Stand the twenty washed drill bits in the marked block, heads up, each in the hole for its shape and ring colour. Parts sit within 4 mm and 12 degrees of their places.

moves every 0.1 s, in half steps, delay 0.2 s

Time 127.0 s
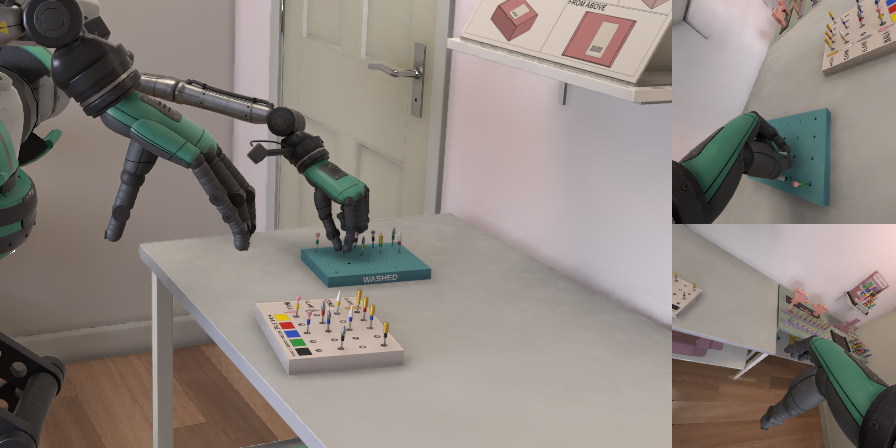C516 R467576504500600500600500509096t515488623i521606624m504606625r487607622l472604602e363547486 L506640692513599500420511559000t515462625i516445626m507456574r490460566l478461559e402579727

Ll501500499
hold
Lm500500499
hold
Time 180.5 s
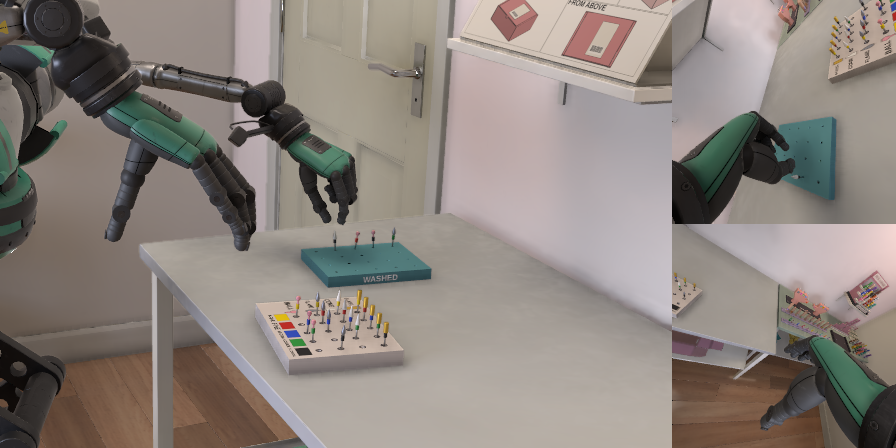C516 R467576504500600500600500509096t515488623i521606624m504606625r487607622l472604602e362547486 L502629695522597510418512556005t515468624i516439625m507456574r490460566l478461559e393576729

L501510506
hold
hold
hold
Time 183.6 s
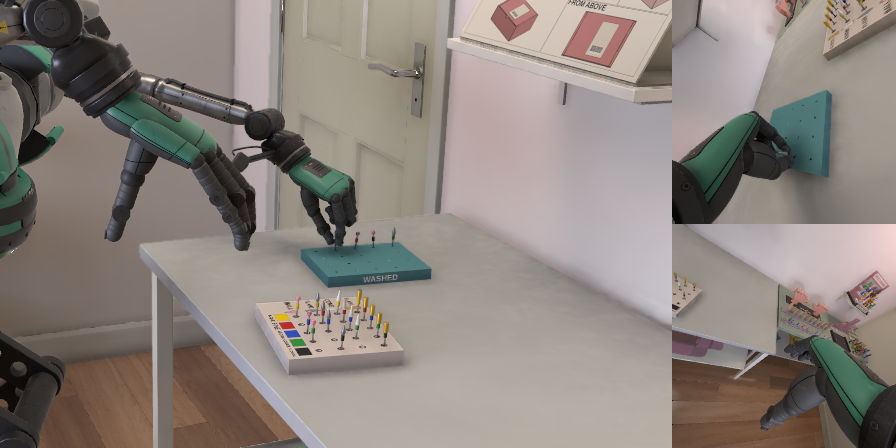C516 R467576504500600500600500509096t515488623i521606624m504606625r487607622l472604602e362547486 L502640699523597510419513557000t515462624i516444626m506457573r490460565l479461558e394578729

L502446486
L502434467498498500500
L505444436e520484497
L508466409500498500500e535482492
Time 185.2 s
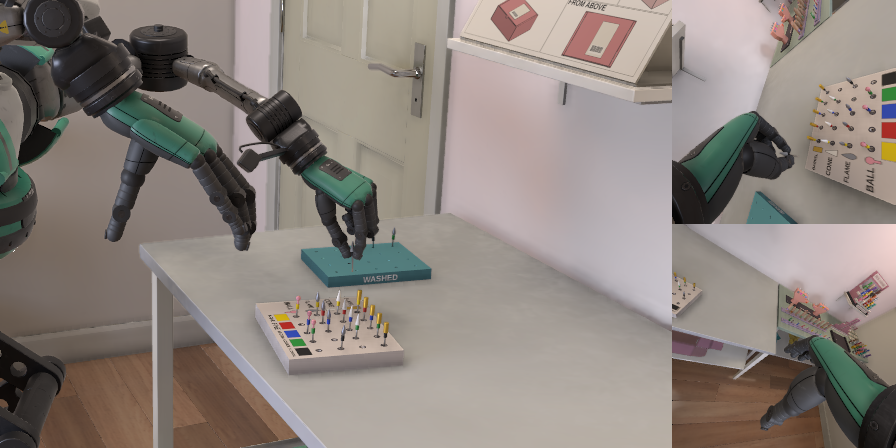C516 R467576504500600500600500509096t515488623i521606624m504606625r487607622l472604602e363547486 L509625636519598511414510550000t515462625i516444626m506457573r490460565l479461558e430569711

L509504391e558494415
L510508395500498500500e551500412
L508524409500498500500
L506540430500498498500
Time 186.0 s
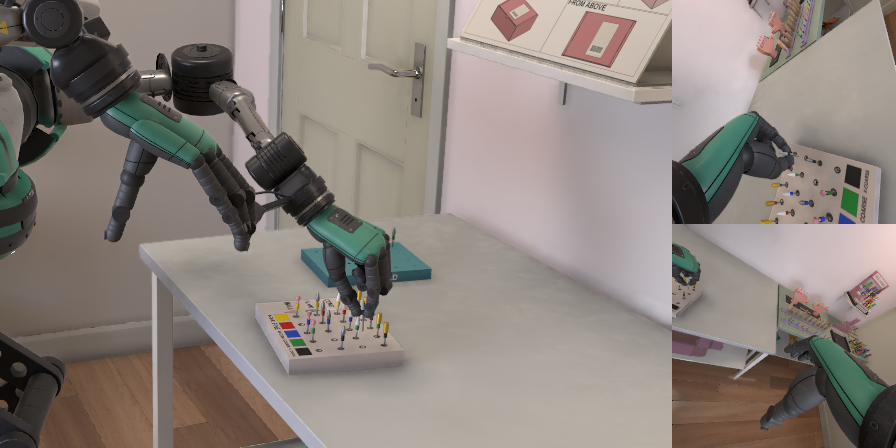C516 R467576504500600500600500509096t515488623i521606624m504606625r487607622l472604602e363547486 L513633597517598512412510546000t515462625i516444626m506457573r490460565l479461558e451573681

L500500500
hold
hold
hold
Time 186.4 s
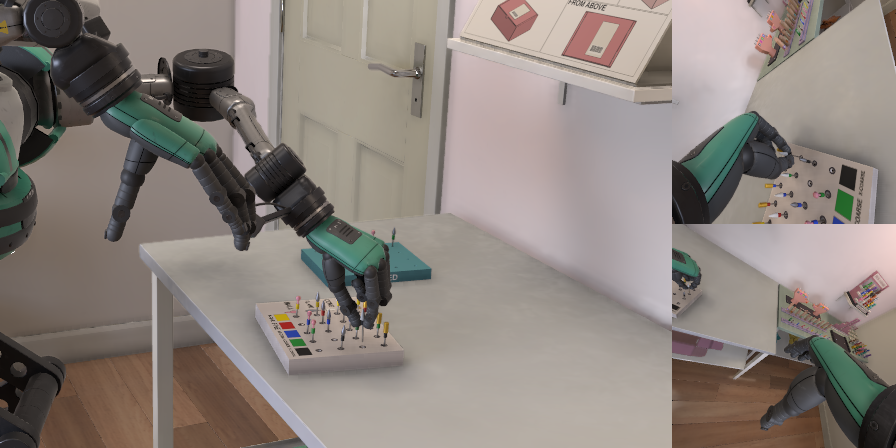C516 R467576504500600500600500509096t515488623i521606624m504606625r487607622l472604602e363547486 L513634597518598512412510546000t515462625i516444626m506457573r490460565l479461558e451574681

L502504500505500505500
L504510499508500511500
L504512499
L502512500
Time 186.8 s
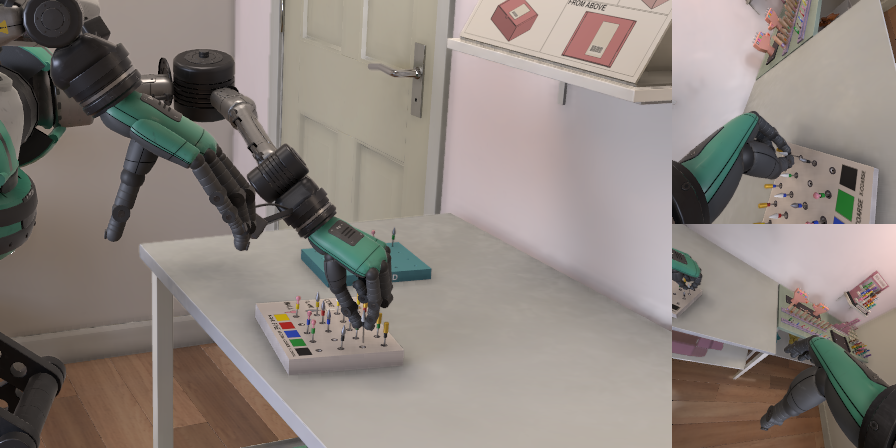C516 R467576504500600500600500509096t515488623i521606624m504606625r487607622l472604602e363547486 L514635597514598515412506547000t515462625i516444626m506457573r490460565l479461558e451573679

L500514500
L498516500e501500496
Le500498498
L500502500
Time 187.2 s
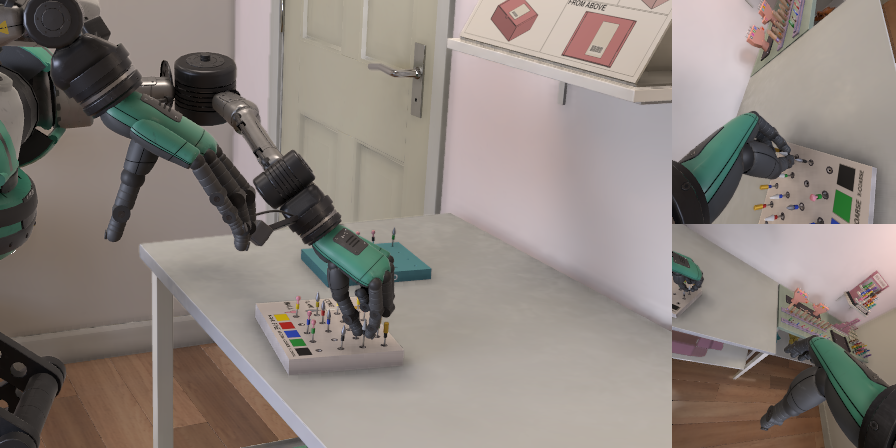C516 R467576504500600500600500509096t515488623i521606624m504606625r487607622l472604602e363547486 L514638597513598515412504547000t515462625i516444626m506457573r490460565l479461558e452574678

hold
hold
hold
hold
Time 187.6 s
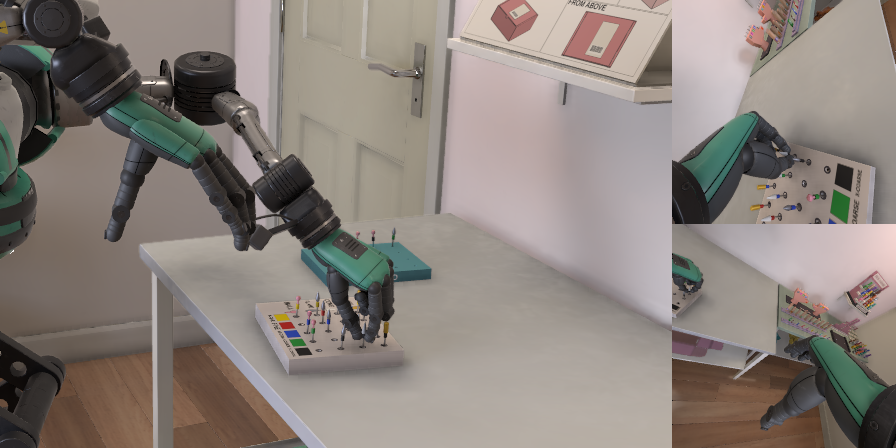C516 R467576504500600500600500509096t515488623i521606624m504606625r487607622l472604602e362547486 L514639597513598515412504547000t515462625i516444626m506457573r490460565l479461558e452574678

hold
Lt499500500i500501500
Lt500501500i500499500
Lt500502500i500498500
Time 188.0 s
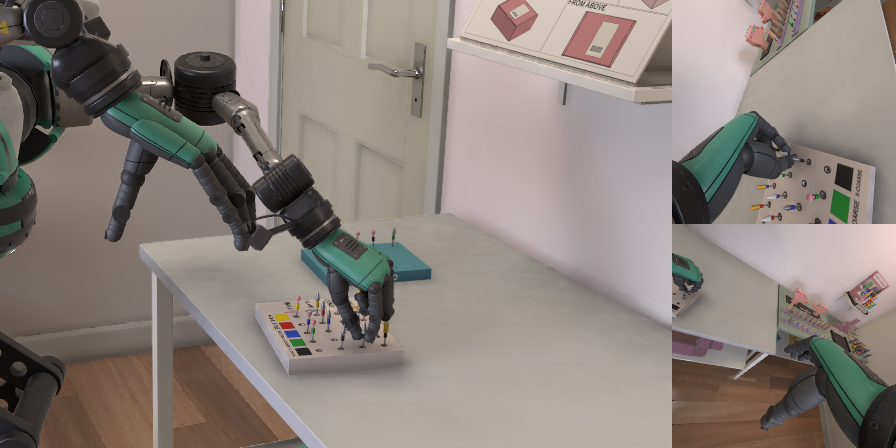C516 R467576504500600500600500509096t515488623i521606624m504606625r487607622l472604602e362547486 L514639597513598515412504547000t515462625i516444626m506457573r490460565l479461558e452574678

Lt501503500i500497500
Lt500504500i499496500
Lt500504500i499496500m500500501r500500501l500500501
hold
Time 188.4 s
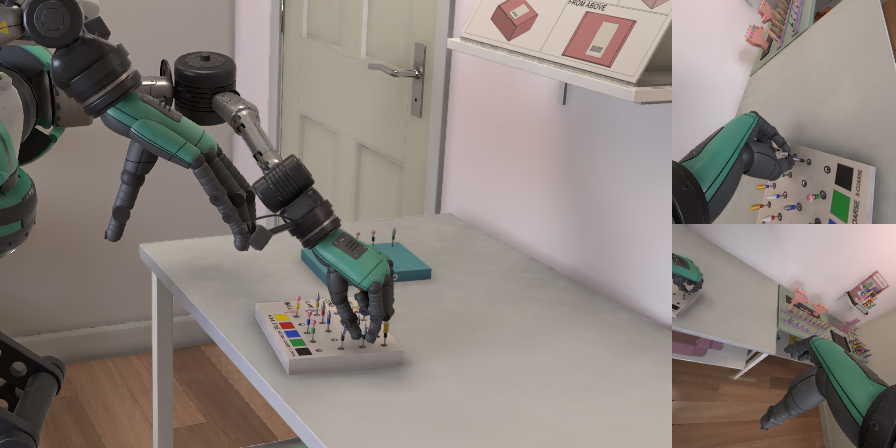C516 R467576504500600500600500509096t515488623i521606624m504606625r487607622l472604602e362547486 L514639597513598515412504547001t515465625i516442626m506457572r490460565l479461558e452574678

Lm500500501
Lm500500501
L500490500
L500472500
L498454514
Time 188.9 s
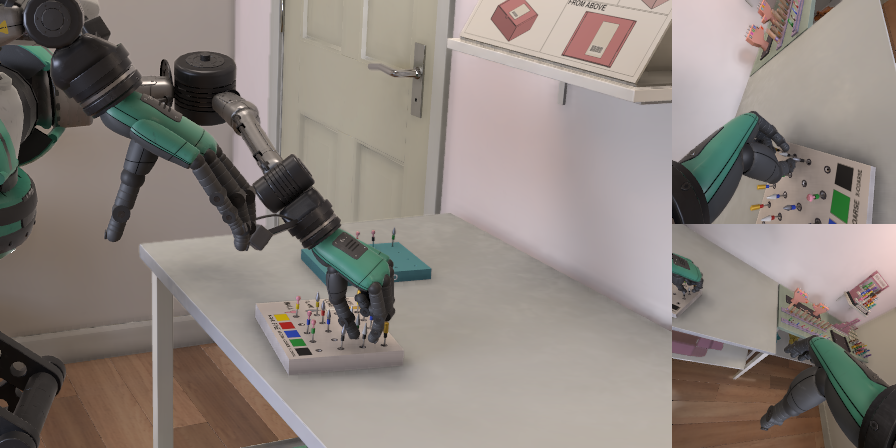C516 R467576504500600500600500509096t515488623i521606624m504606625r487607622l472604602e362547486 L514638597513598515412504547004t515468625i516439625m506457574r490460566l479461559e452574678

L499442539
L500450571500502502500
L501472597e465482577
L500492614503504504500e456490585
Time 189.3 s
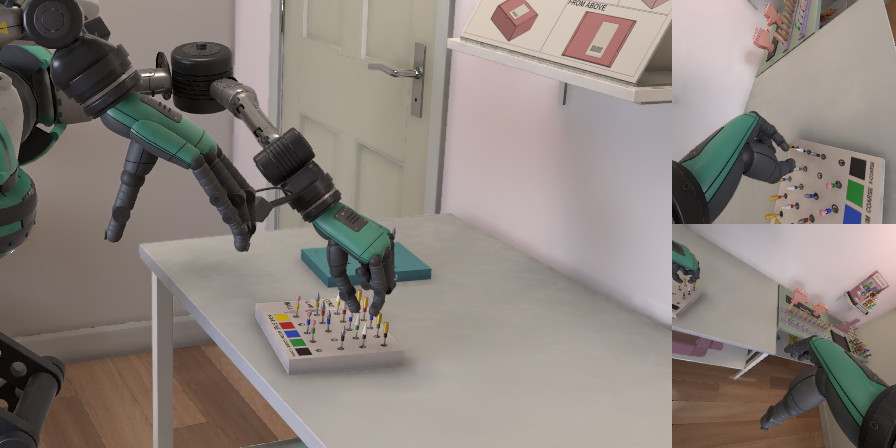C516 R467576504500600500600500509096t515488623i521606624m504606625r487607622l472604602e362547486 L514628605513598515412504547005t515468625i515439626m506457574r490460566l479461559e449570685

L500500618503504504500e450498584
L500500618501504504500e445504579
L498500616500504502500e443506571
L498500616502504502500e440504565
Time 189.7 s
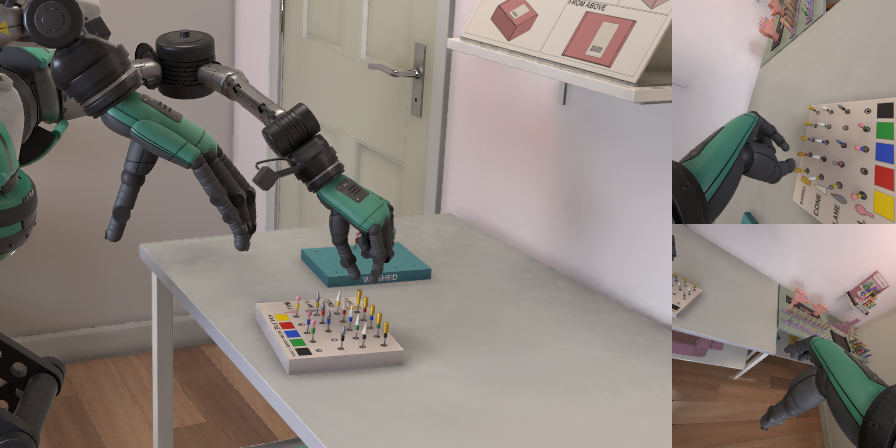C516 R467576504500600500600500509096t515488623i521606624m504606625r487607622l472604602e363547486 L514628626512598516413502549005t515468625i515439626m506457574r490460566l479461559e442569698

L500502618503504504500e441504557
L500498616501506504500
L500498616501506504500
L500500618503504504500
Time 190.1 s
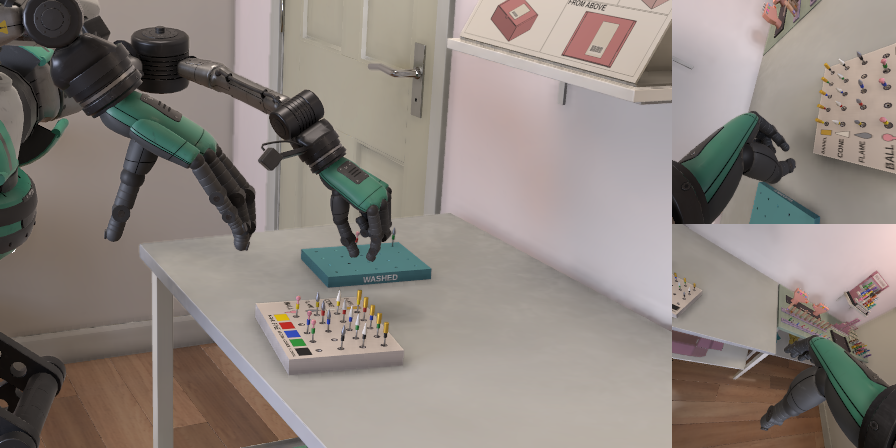C516 R467576504500600500600500509096t515488623i521606624m504606625r487607622l472604602e362547486 L513628653510598516415500553005t515468625i515439626m506457574r490460566l479461559e426570715

L500500618503504504500
L498502616
L498500616500504502500e461502521
L499502612502504502500
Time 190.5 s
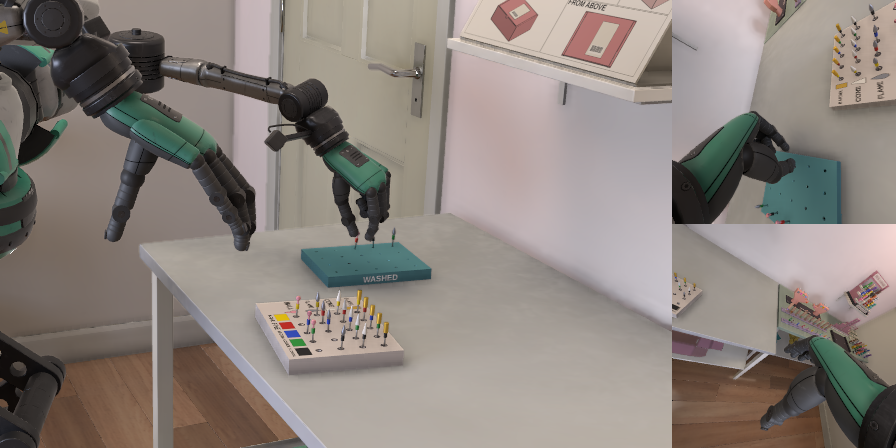C516 R467576504500600500600500509096t515488623i521606624m504606625r487607622l472604602e362547486 L513628677509598517417498555005t515468625i515439626m506457574r490460566l479461559e415573722

L500506604
L500516579500502502500
L500522549
L500520520
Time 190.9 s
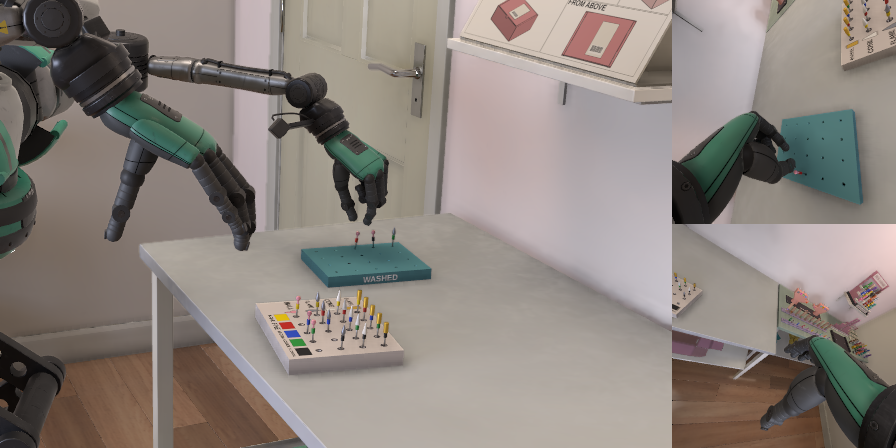C516 R467576504500600500600500509096t515488623i521606624m504606625r487607622l472604602e363547486 L513629698508598517418497557005t515468625i515439626m506457574r490460566l479461559e409574725

L499510506502500500500
hold
hold
hold
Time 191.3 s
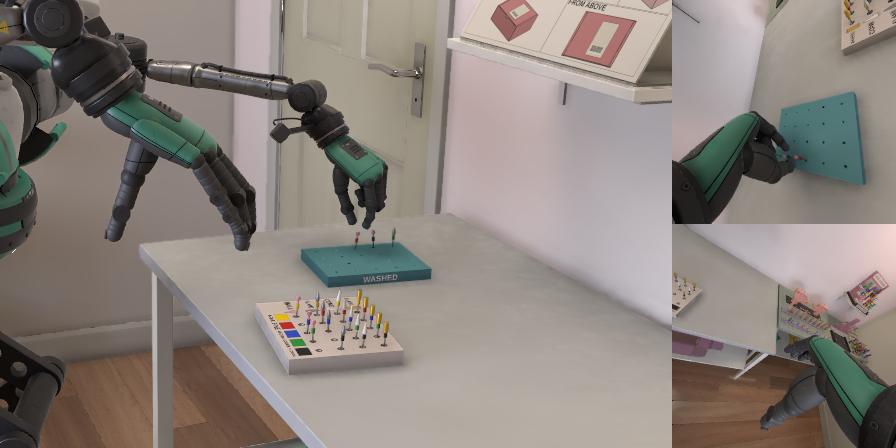C516 R467576504500600500600500509096t515488623i521606624m504606625r487607622l472604602e363547486 L513632701508598517418497557005t515468625i515439626m506457574r490460566l479461559e409575725

hold
L500522500501500504500
L498542502503500506500
L496542503
L498526502
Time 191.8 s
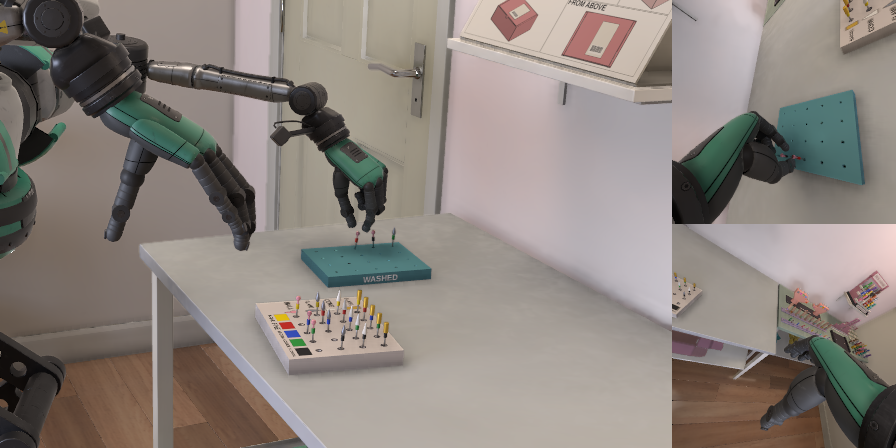C516 R467576504500600500600500509096t515488623i521606624m504606625r487607622l472604602e362547486 L512636701506598518418494557005t515468625i515439626m506457574r490460566l479461559e410576724

L498512500
hold
hold
hold
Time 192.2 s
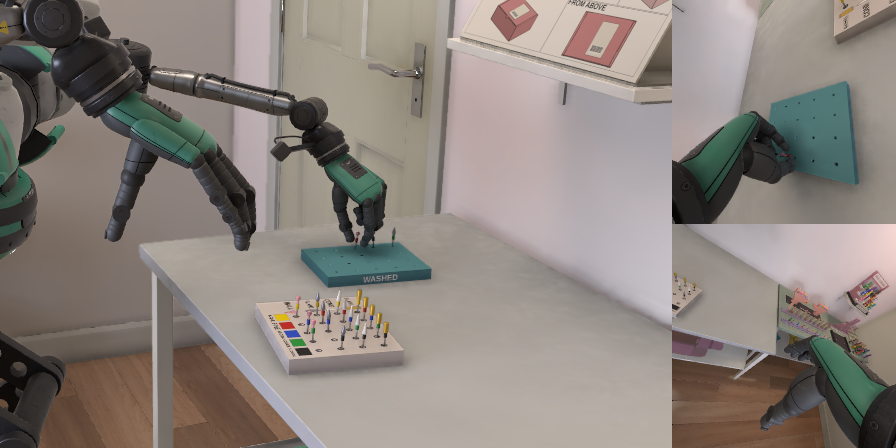C516 R467576504500600500600500509096t515488623i521606624m504606625r487607622l472604602e363547486 L512640701506598519418494557005t515468625i515439626m506457574r490460566l479461559e410577724

Lt500494500i501505500
hold
Lt500494500i501505500
Lt500498500i500506500
Lt500500499i500505500
Lt500497499i500502499
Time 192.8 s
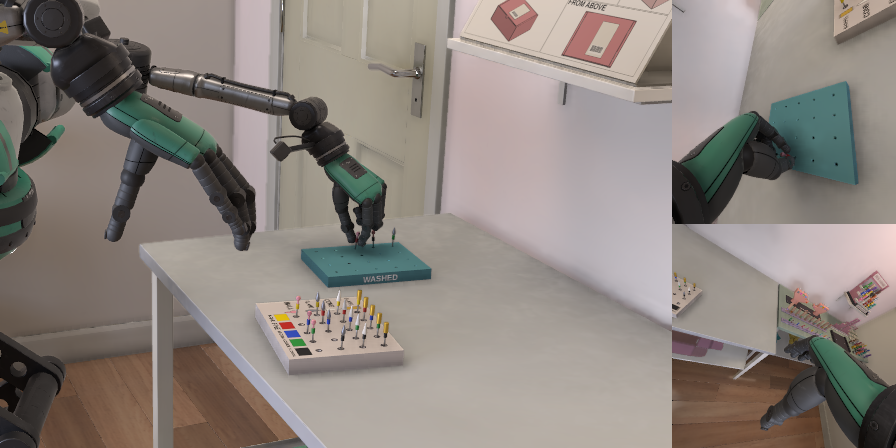C516 R467576504500600500600500509096t515488623i521606624m504606625r487607622l472604602e363547486 L512640701505598519418494557000t515463625i516444626m506457574r490460566l479461559e410577724

Lt500496499i500500499m500500499
Li500499499r500500499l500500499
Li500498499m500500498
hold
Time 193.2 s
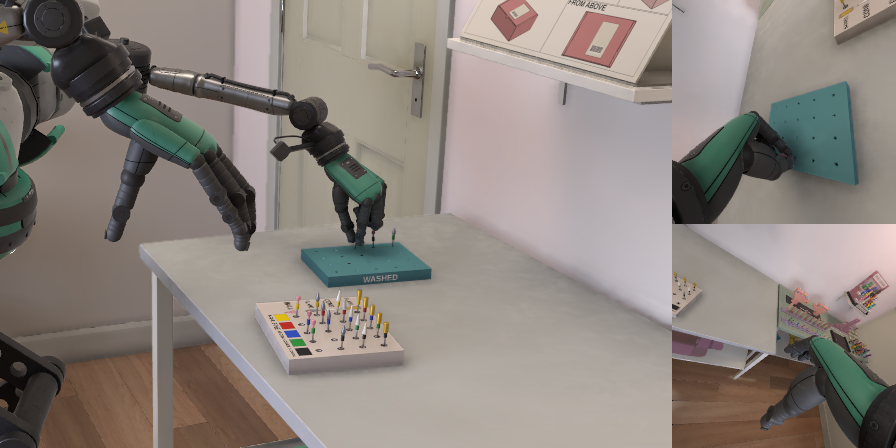C516 R467576504500600500600500509096t515488623i521606624m504606625r487607622l472604602e363547486 L512640701506598519418494557000t515464625i516448626m506457574r490460566l479461559e410577724

hold
L496496503494500489500
L493490505490500479500i500501500
L492478503491500483500
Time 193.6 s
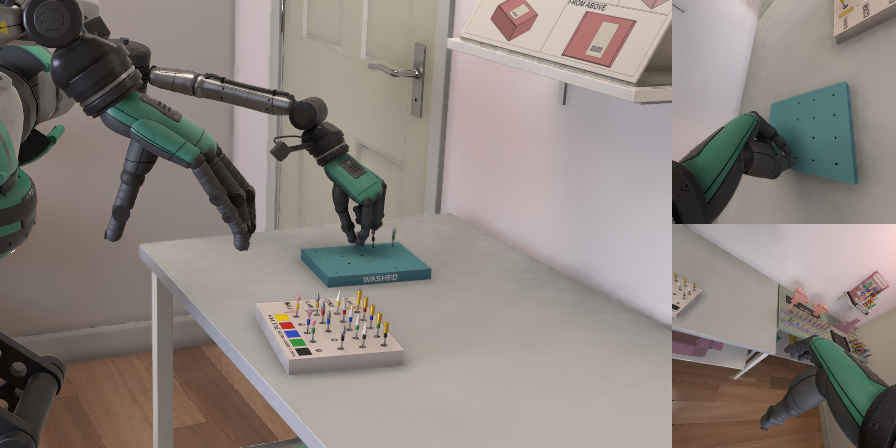C516 R467576504500600500600500509096t515488623i521606624m504606625r487607622l472604602e363547486 L512640701506598518418494557000t515463625i516445625m506457572r490460565l479461558e409577725

L494464499497500492500t500498499
L496446487
L492436469
L487446439500498500500e500480500
